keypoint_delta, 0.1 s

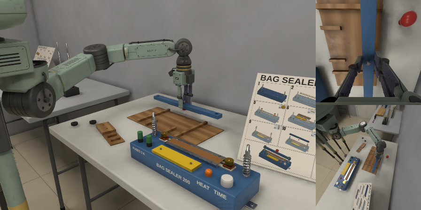R 101 372 1063, 0 100 0, 75 0 66, 30. Base. Camera 462, -1 33 94, 100 4 0

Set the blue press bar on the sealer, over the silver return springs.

R500477446505501504493501495 B500500500
